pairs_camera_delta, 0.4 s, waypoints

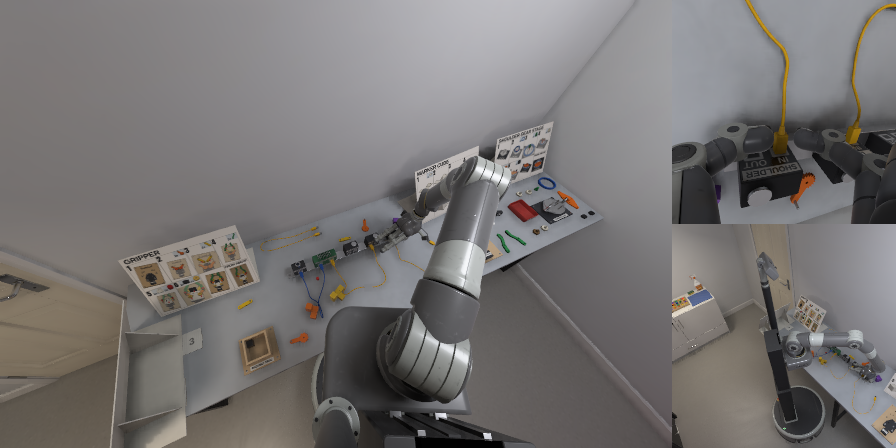R 295 83 1131, -31 65 70, -84 17 -52, 18, tips 0 -22 158, 30 123 159, 0 19 160, -30 118 163. Base. Camera 1044, 0 -56 -83

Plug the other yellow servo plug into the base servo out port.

position x=+21 y=-20 z=-35 rotation rx=+0.2 ry=+0.2 rz=-0.4 grip=+1 thumb thumb_x=+0 thumb_y=+0 thumb_z=+0 index index_x=+0 index_y=+3 index_z=-3 middle middle_x=+0 middle_y=+0 middle_z=+0 ring ring_x=+0 ring_y=+7 ring_z=-6 | base forward=+0 left=+0 turn_left=+0.0
